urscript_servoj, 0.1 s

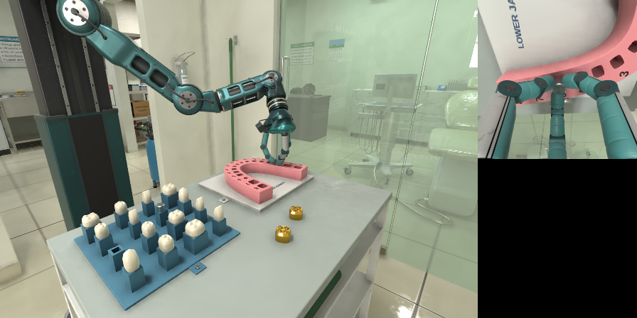R joints -44 43 63 -39 -97 -106, 507 319 58, 0 1 -100, -79 61 1, 13, tips 0 -12 151, 14 8 152, -13 8 152. Torso joints 688. Base. Camera 875 -358 321, -58 75 -32, 79 61 -2
servoj([-0.7710, 0.7459, 1.1026, -0.6891, -1.6921, -1.8587])
rq_move(233)
set_thumb([0.000, -0.012, 0.151])
set_index([0.014, 0.008, 0.152])
set_middle([-0.013, 0.008, 0.152])
set_torso([0.688])
set_base([0.000, 0.000, 0.0000])

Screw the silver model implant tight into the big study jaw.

servoj([-0.7720, 0.8947, 0.8007, -0.6941, -1.8675, -1.4150])
rq_move(255)
set_thumb([0.000, -0.005, 0.148])
set_index([0.004, 0.002, 0.147])
set_middle([-0.003, 0.002, 0.147])
set_base([0.000, 0.000, 0.0006])
